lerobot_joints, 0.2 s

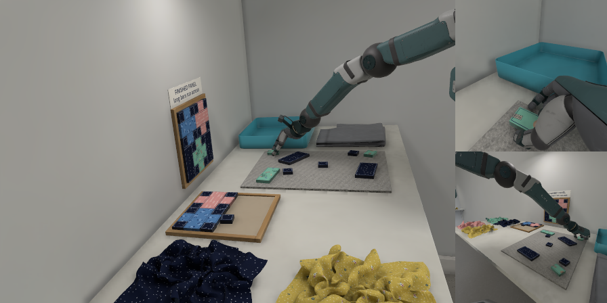R joints 59 100 32 -3 53, 500 -663 23, 61 -9 -79, -15 -99 0, 28, tips 15 17 124, 15 76 125, 6 43 75. Torso joints 796. Base. Camera 685 837 518, 0 -95 -30, -99 3 -10
{"j1.pos": 59.0, "j2.pos": 99.7, "j3.pos": 31.8, "j4.pos": -2.7, "j5.pos": 52.6, "grip.pos": 29, "thumb_x.pos": 14.7, "thumb_y.pos": 17.3, "thumb_z.pos": 124.1, "index_x.pos": 15.2, "index_y.pos": 76.4, "index_z.pos": 125.2, "middle_x.pos": 5.8, "middle_y.pos": 43.4, "middle_z.pos": 74.5, "t1.pos": 795.8, "forward.pos": 0.0, "left.pos": 0.0, "turn_left.pos": 0.0}

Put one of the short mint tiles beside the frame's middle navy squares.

{"j1.pos": 59.0, "j2.pos": 99.6, "j3.pos": 32.5, "j4.pos": -3.4, "j5.pos": 53.4, "grip.pos": 29, "thumb_x.pos": 15.0, "thumb_y.pos": 17.2, "thumb_z.pos": 123.9, "index_x.pos": 15.2, "index_y.pos": 76.2, "index_z.pos": 125.2, "middle_x.pos": 5.7, "middle_y.pos": 43.4, "middle_z.pos": 74.7, "t1.pos": 795.8, "forward.pos": 0.0, "left.pos": 0.0, "turn_left.pos": 0.0}
